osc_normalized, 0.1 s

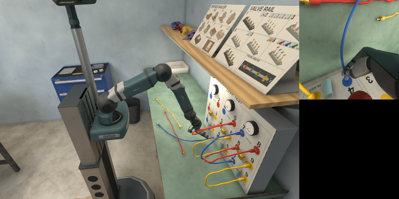R 679 29 78, 72 -46 -52, -5 71 -70, 0, tips 17 34 126, 17 51 125, 6 45 63. Base. Camera 264 -769 909, 3 86 -52, 100 -7 -6

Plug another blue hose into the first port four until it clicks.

[0.007, 0.000, -0.006, 0.000, 0.000, 0.000, 1.00, 0.000, 0.000, 0.000, 0.000, 0.000, 0.000, 0.000, 0.000, 0.000, 0.000, 0.000, 0.000]
